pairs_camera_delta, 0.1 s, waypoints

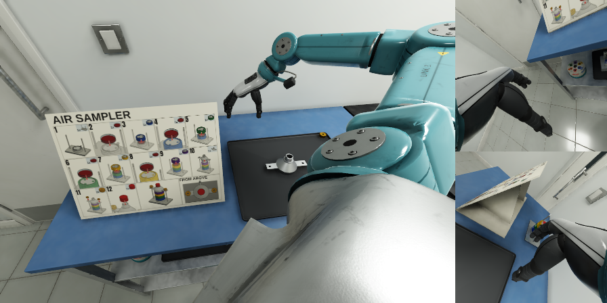R 55 -127 602, 0 69 72, -100 -3 3, 86, tips 15 -4 125, 21 97 126, 4 97 125. L -353 368 296, 5 72 69, 79 39 -47, 96, tips 15 12 123, 21 -106 124, 4 -106 125. Base. Head -53 46. Camera 1360, 0 -70 -72

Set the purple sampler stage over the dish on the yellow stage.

R: position x=+54 y=+17 z=-5 rotation rx=-0.5 ry=-5.6 rz=-5.7 grip=-1 thumb thumb_x=+0 thumb_y=+0 thumb_z=+0 index index_x=+0 index_y=-1 index_z=+0 middle middle_x=+0 middle_y=+0 middle_z=+0 | L: position x=+0 y=-1 z=+0 rotation rx=+0.0 ry=+0.0 rz=+0.0 | base forward=+0 left=+0 turn_left=+0.0 | head pan=+0.5 tilt=+0.0
